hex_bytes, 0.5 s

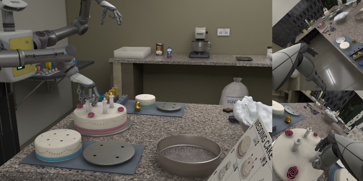R -235 419 1336, 0 100 0, 96 0 -27, 38, tips 14 24 134, 26 78 135, 7 78 135, -11 44 71. L -173 71 2004, 0 100 0, -97 0 23, 104, tips 9 10 133, 26 -112 135, 6 -113 135, -11 -43 83. Base. Camera 547, 0 26 96, 100 1 0

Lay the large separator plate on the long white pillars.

7FD80678A80080080085D7F17A580080185880280186B80080080080085B7D382480080080013880D7A880C7FF84E80D8008408008058027DA800800800
